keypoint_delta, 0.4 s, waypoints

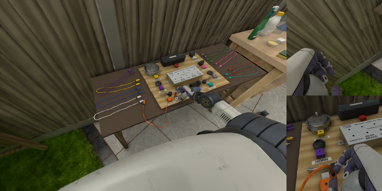R 208 599 419, -67 74 9, 13 0 99, 2, tips 17 35 106, 19 58 109, 6 45 63, -10 43 56, -22 42 51. L -563 337 66, 0 100 0, 37 0 -93, 10, tips 17 -29 107, 18 -65 108, 6 -43 74, -10 -40 66, -21 -40 59. Base. Head -22 55. Camera 1474, 0 82 57, 100 0 0

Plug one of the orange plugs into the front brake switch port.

R492506502498497504497497495t501514492i502486491m500500500r500499499l500500500 L500500500502500496498500504t500500500i499500500m500500500r500500500l500500500
